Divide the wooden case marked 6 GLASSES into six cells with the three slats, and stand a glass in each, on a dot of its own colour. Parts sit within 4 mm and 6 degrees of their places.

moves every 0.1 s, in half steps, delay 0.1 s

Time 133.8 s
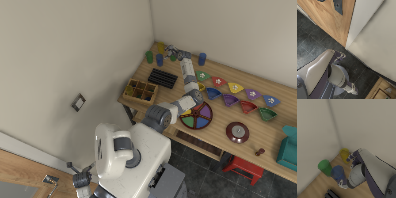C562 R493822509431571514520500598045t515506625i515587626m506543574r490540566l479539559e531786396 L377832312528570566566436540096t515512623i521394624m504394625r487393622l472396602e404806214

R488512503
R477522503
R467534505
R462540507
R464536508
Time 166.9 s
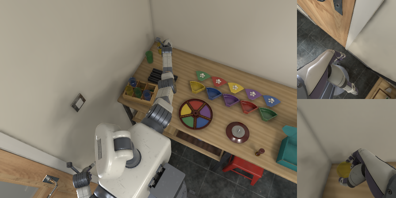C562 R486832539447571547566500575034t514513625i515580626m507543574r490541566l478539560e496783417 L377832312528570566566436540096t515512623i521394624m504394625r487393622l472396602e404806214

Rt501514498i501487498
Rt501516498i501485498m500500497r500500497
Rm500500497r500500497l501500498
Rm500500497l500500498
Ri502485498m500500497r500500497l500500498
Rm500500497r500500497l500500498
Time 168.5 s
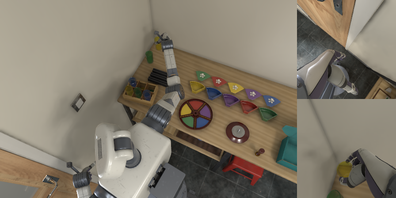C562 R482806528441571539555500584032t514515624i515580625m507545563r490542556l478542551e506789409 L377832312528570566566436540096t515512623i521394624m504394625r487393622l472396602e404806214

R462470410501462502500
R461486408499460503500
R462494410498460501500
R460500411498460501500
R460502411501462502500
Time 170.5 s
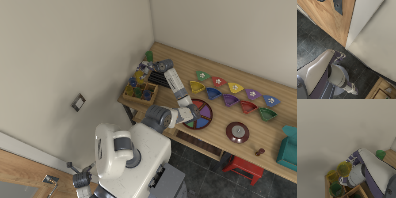C562 R450802455436571470457500590033t516515624i515579625m507545563r490543556l478542551e527801380 L377832312528570566566436540096t515512623i521394624m504394625r487393622l472396602e404806214

R500516500
R499532498
R499552498
R500562500
R500570500
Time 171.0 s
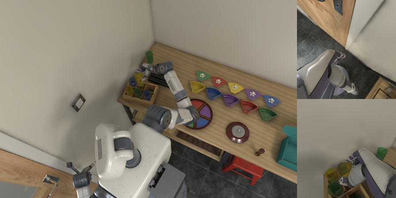C562 R450810455436571470457500590033t516515624i515579625m507545563r490543556l478542551e526802378 L377832312528570566566436540096t515512623i521394624m504394625r487393622l472396602e404806214

R500570500
R500568500
R500560500
R502546499
R502530499t500515498
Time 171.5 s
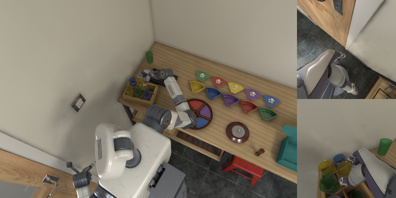C562 R450827455436571470457500590033t516515624i515579625m507545563r490543556l478542551e522806373 L377832312528570566566436540096t515512623i521394624m504394625r487393622l472396602e404806214

R500514500
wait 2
Rt501511499i501488499
Rt500504500i500496500
Rt500499500i500501500
Rt500497500i500503500
Rt500495500i500505500
Rt500492500i500508500m500499505r500498503l501498503
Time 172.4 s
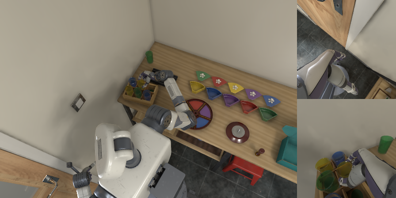C562 R450830455436571470457500590036t515512624i515582625m507545563r490543556l478542551e522806372 L377832312528570566566436540096t515512623i521394624m504394625r487393622l472396602e404806214

Rt500494500i500505500m500499506r500499503l501497504
Rt500497500m500500506r500498506l500499504
R499496498m500500506r500499504l500499502
R500482500m500499505l500500502
R501468502r500500502
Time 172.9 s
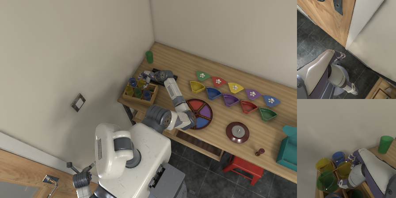C562 R450828454436571470457500590045t515506624i515588626m507544572r490541562l478540556e522806372 L377832312528570566566436540096t515512623i521394624m504394625r487393622l472396602e404806214

R502462506m500500502r500500502l500500502
R505466513500504500500r500500502
R514474535500510500500r500500502l501500502
R524482559500518500500r500500502
R531490578500524500500
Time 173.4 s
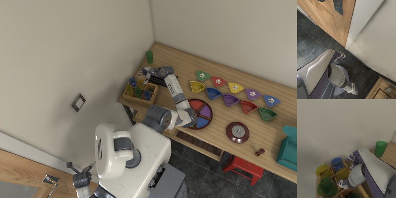C562 R453821462434571474464500593045t515506624i515588626m507544574r490541565l479540558e523804377 L377832312528570566566436540096t515512623i521394624m504394625r487393622l472396602e404806214

R535496587500526500500l500500501
R537500593500528500500
R538500595500530500500
R538502595500530500500r500499500
R538502599502530499500
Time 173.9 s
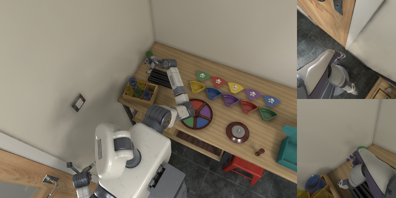C562 R461820483430570489485501599045t515506624i515588626m507544574r490541566l478540559e520802385 L377832312528570566566436540096t515512623i521394624m504394625r487393622l472396602e404806214

R538504599502530499500
R538504599501532497500
R539504596499530498500
R536504589500528500500
R525504568500522500500
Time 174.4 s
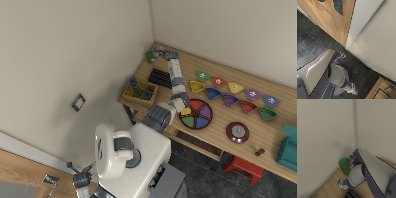C562 R471821509429570507510501599045t515506624i515588626m507544574r490540566l478540559e514796398 L377832312528570566566436540096t515512623i521394624m504394625r487393622l472396602e404806214

R516504545501516497500
R509500522501508497500
R503500507
hold
hold
R488512503
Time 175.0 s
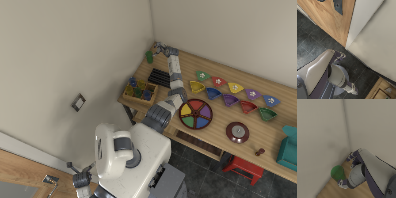C562 R474821517431571514520500598045t515506624i515588626m507544574r490540566l478540559e510792405 L377832312528570566566436540096t515512623i521394624m504394625r487393622l472396602e404806214

R475526503
R465536505
R462540507
R464536506
R472528505
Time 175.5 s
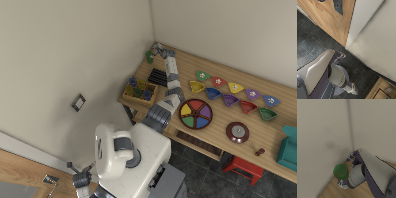C562 R468828518431571513519500598045t515506624i515588626m507544574r490540566l478540559e505793406 L377832312528570566566436540096t515512623i521394624m504394625r487393622l472396602e404806214

R486516503
hold
hold
hold
Rt500511500i500489500
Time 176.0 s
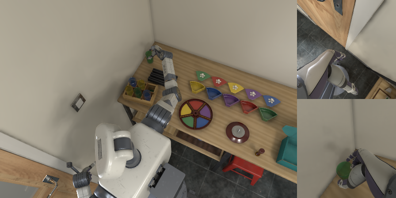C562 R464832519431571514520500598045t515506624i515588626m507544574r490540566l478540559e502793407 L377832312528570566566436540096t515512623i521394624m504394625r487393622l472396602e404806214

hold
Rt500510500i500489500
Rt500501500i500499500
Rt500506499i501494499m500500498r500501498l501500498
Rt501512498i502489498m500500497r500500497
Rt501513498i502488498m500500497r500500497l501500497
Rt501516498i501485498m500500497r500500497
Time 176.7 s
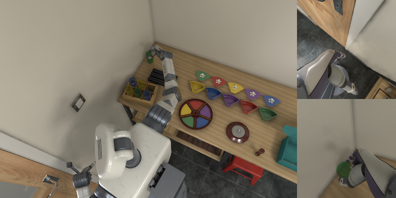C562 R464832519431571514520500598033t515514624i515579625m507544572r490540564l479540557e502793407 L377832312528570566566436540096t515512623i521394624m504394625r487393622l472396602e404806214

Rm500500497r500500497l500500498
Rm500500497r500500497l500500498
Rm500500497r500500497l500500498
R499492498
R500480494m500500497r500501497l500501498
R501466480500494500500
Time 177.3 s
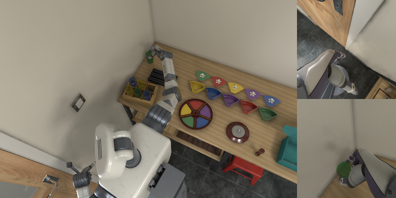C562 R464831519431571514520500598032t515514624i514579625m507544567r490540559l479540554e502793407 L377832312528570566566436540096t515512623i521394624m504394625r487393622l472396602e404806214

R502456456500488500500m500500497l500501498
R502450435500482500500
R503450421500478500500m500501498r499501499l500501499
R504448412500476500500
R502448409498474501500
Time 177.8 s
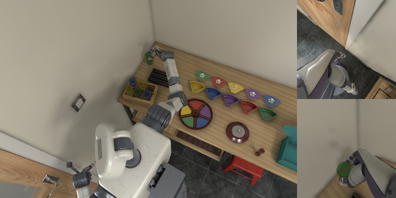C562 R464821507430571506509500600033t515514624i514579625m507544563r490541557l478541551e511797399 L377832312528570566566436540096t515512623i521394624m504394625r487393622l472396602e404806214

R501448407498474501500r500502499
R502448404501472502500
R503450400501472502500
R503452400498472501500
R502452398498470501500
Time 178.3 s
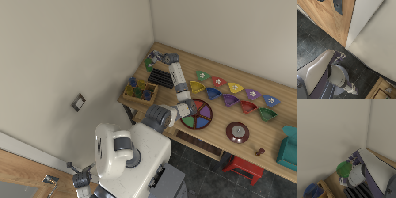C562 R465808482430571491487500599033t515514624i514579625m507545563r490543556l478542551e523799386 L377832312528570566566436540096t515512623i521394624m504394625r487393622l472396602e404806214

R499456397498470501500
R500466399499470503500
R501482405501472502500
R502500424500478500500
R501518454498486501500
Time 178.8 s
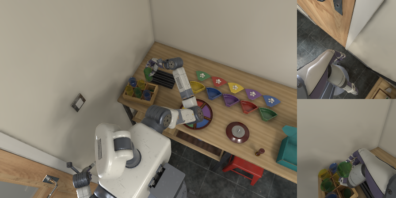C562 R465799456435571474463500593033t515514624i514579625m507545563r490543556l478542551e531799375 L377832312528570566566436540096t515512623i521394624m504394625r487393622l472396602e404806214

R501522480498492501500
R500514494
hold
hold
hold
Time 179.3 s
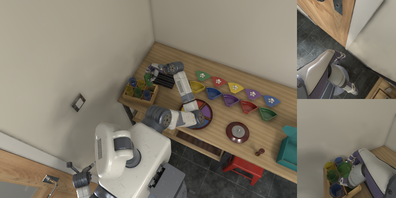C562 R465803449437571469457501590033t515514624i514579625m507545563r490543556l478542551e532800371 L377832312528570566566436540096t515512623i521394624m504394625r487393622l472396602e404806214

R500514500
R500534500
R500554500
R500564500
R500570500
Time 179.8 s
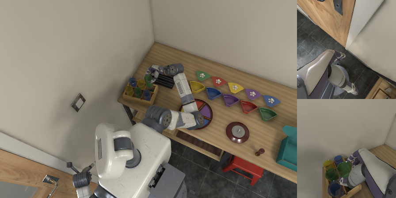C562 R465808449437571469457501590033t515514624i514579625m507545563r490543556l478542551e531802369 L377832312528570566566436540096t515512623i521394624m504394625r487393622l472396602e404806214

R500568500
R500566500
R500562500
R500546500
R500530500
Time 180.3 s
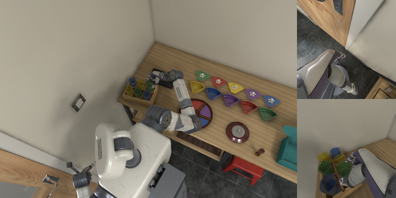C562 R465826449437571469457501590033t515514624i514579625m507545563r490543556l478542551e527805364 L377832312528570566566436540096t515512623i521394624m504394625r487393622l472396602e404806214

hold
hold
R500500500
hold
Rt501512499i502489499
Rt500504500i500496500
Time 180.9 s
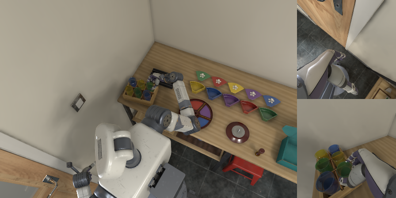C562 R465830449437571469457500590033t515514624i514579625m507545563r490543556l478542551e526806364 L377832312528570566566436540096t515512623i521394624m504394625r487393622l472396602e404806214

Rt500499500i500501500
Rt500497500i500503500
Rt500495500i500505500
Rt500493500i500508500m500499505r500498504l501498502
Rt500495500i500506500m500499506l501497503
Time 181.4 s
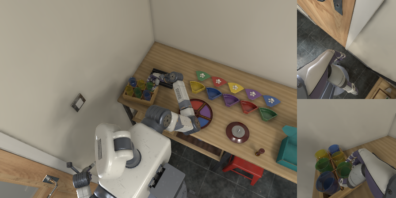C562 R465830449437571469457500590039t515510624i515583625m507545563r490543556l478542551e526806364 L377832312528570566566436540096t515512623i521394624m504394625r487393622l472396602e404806214

Rm500500506r500498507l501498506
R500498500m500500506r500500504
R500484500m500499505r500500503l500500503
R500466500m500499504r500500502l500500502
R499452503t500501500r500500502l500500502
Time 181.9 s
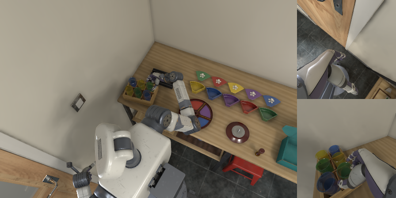C562 R465828449437571469457500590045t515506624i515588625m507543573r490541563l479539557e526806364 L377832312528570566566436540096t515512623i521394624m504394625r487393622l472396602e404806214

R499444509501500497500r500500502
R498432522502500495500r500500502
R496424534503500492500
R495418541504500490500r500499501
R496416543506500489500
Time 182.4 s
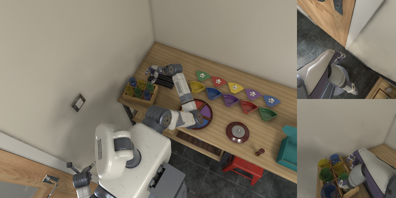C562 R465811454440574471457501590044t515506624i515588625m507543574r490541566l479539559e530802371 L377832312528570566566436540096t515512623i521394624m504394625r487393622l472396602e404806214

R495412547506500489500
R493410548506500489500
R493412548506500487500
R496422543504500490500
R496438534503500492500
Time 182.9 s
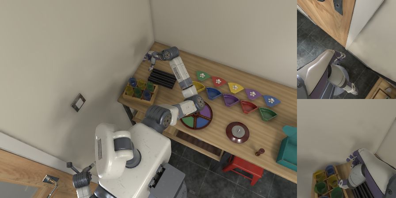C562 R464789466448582475457501590044t515506624i515588625m507543574r490540566l479539559e532790390 L377832312528570566566436540096t515512623i521394624m504394625r487393622l472396602e404806214

R496460523502500495500
R498480512
hold
hold
R500500500
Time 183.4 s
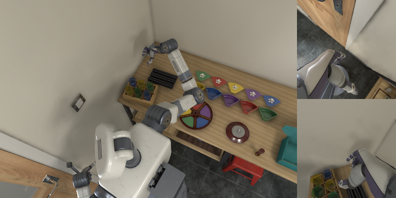C562 R464782470451584476457501590044t515506624i515588625m507543574r490540566l479539559e532784398 L377832312528570566566436540096t515512623i521394624m504394625r487393622l472396602e404806214

hold
hold
hold
hold
hold
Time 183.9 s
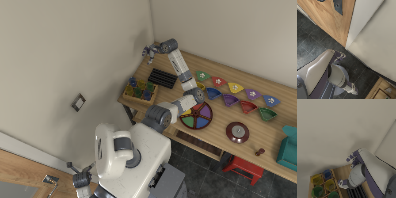C562 R464782470451584476457501590044t515506624i515588625m507543574r490540566l479539559e532784398 L377832312528570566566436540096t515512623i521394624m504394625r487393622l472396602e404806214

done
